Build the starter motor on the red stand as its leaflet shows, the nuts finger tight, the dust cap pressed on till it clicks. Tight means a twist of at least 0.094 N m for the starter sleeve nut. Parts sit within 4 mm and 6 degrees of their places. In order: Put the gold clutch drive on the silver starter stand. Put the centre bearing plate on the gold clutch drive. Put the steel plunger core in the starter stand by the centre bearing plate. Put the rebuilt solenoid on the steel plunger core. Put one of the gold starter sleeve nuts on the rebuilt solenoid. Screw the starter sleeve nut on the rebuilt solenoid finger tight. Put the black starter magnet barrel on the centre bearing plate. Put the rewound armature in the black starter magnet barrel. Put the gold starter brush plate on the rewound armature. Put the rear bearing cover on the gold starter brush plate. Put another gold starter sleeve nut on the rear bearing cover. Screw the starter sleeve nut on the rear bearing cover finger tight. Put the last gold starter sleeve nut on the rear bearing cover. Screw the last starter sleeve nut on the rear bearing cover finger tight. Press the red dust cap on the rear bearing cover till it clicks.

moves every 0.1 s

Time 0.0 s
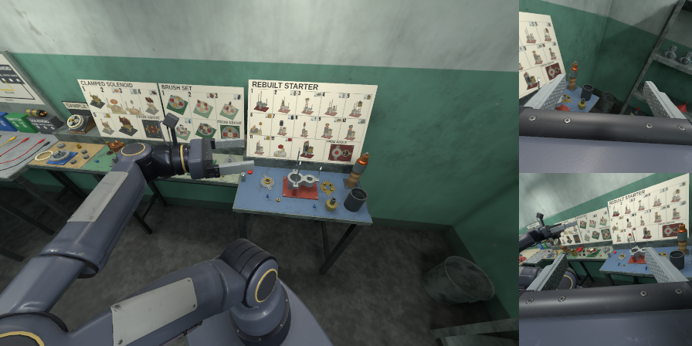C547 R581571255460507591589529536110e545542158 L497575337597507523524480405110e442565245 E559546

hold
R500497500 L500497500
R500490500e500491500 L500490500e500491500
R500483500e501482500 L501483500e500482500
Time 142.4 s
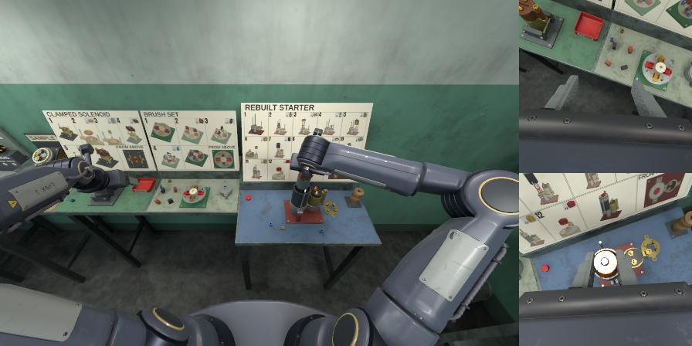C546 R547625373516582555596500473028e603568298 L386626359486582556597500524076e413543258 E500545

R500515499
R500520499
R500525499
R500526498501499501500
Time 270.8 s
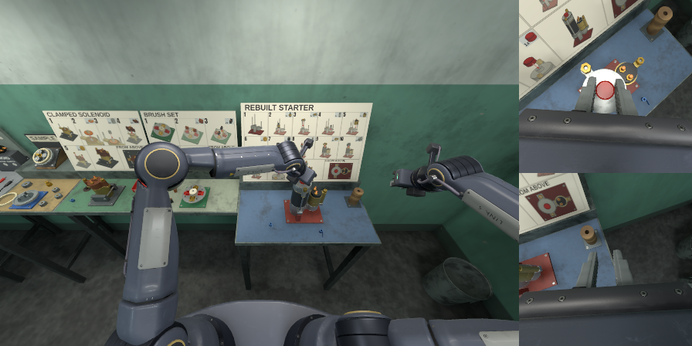C545 R623626357515582555596500473021e619564247 L548635374541582540570500428026e454569321 E500545

L499511499
L499511499
L499510499
L499507499
L499502499
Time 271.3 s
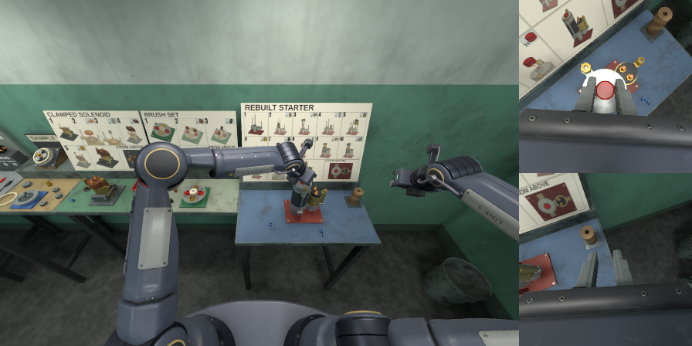C545 R623626357515582555596500473021e619565248 L548636374542581540569500428026e454569321 E500545

L499499499
L499497499
L499496499
hold
hold
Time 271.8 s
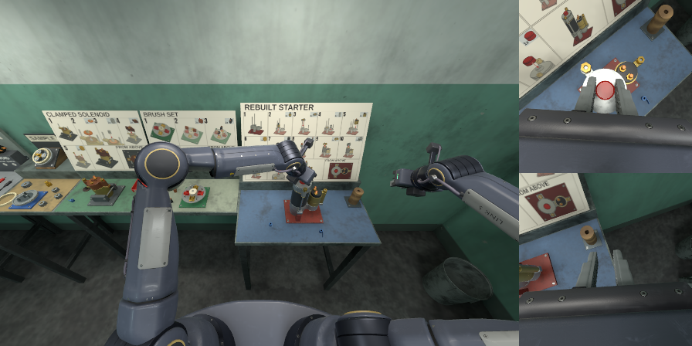C546 R623626356515582555596500473021e619564247 L548635373541583539569500428026e453569320 E500545

L499496499501500500512
hold
hold
hold
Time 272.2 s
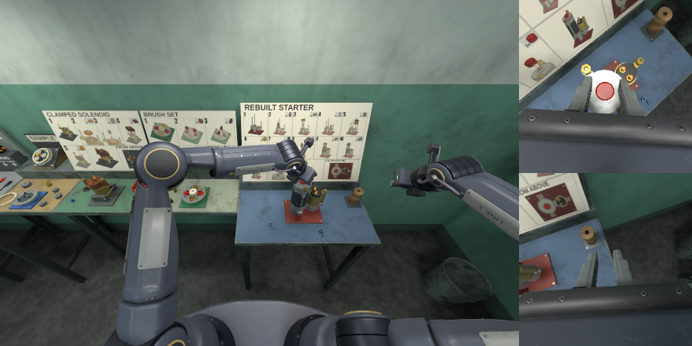C546 R623626356515582555596500473021e619564247 L548634374541582540569500428038e453569320 E500545

hold
hold
L499496498
L499488498
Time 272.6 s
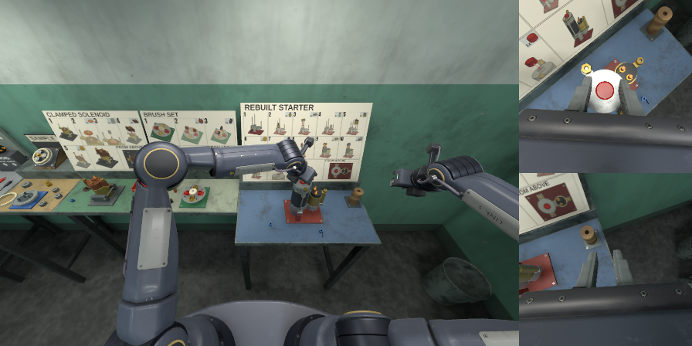C546 R623626356515582555596500473021e619564247 L548633373541582540569500428038e453569320 E500545

L492479496
L481473493
L468474489
L458481486
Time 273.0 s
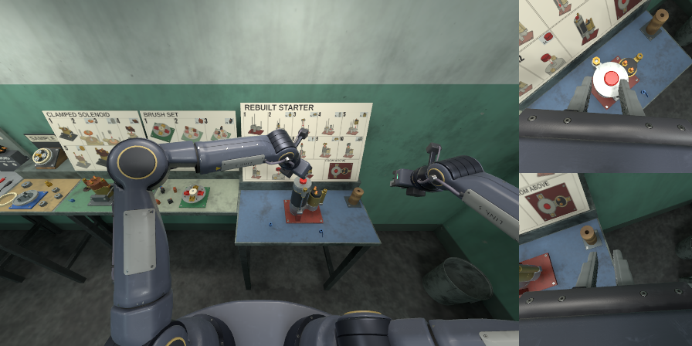C546 R623626356515582555596500473021e619564247 L541625371541582540569500428038e447564316 E500545

L453489484
L452495484
L453499484
L455500485
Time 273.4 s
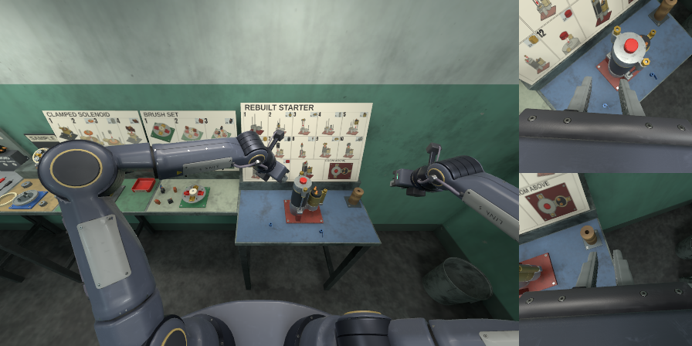C546 R623626356515582555596500473021e619564247 L523622365541582540570500428038e430558307 E500545

L462500487
L473501490
L484501494
L492500497
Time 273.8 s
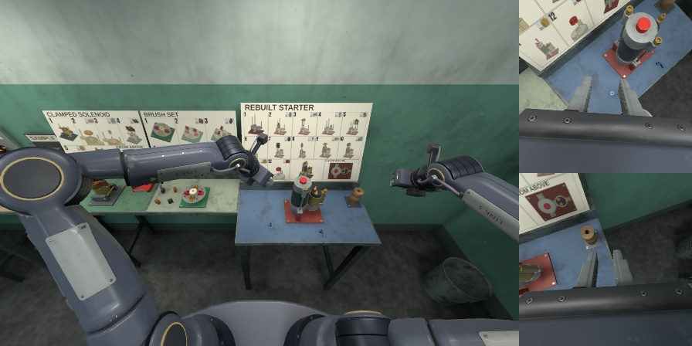C546 R623626357515582555596500473021e619564247 L511622362541582540569501428038e421555299 E500545

hold
hold
hold
hold
